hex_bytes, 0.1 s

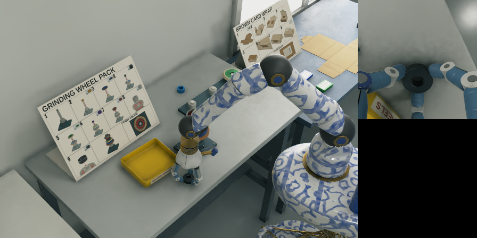R 37 1274 1057, 0 100 0, -31 0 -95, 34, tips 0 -25 146, 22 12 146, -21 12 146. Base. Camera 2140, 0 68 73, 100 0 0

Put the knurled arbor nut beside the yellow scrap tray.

7FF8017F8800800800DB18007B381A85A8338267A0834827800800800
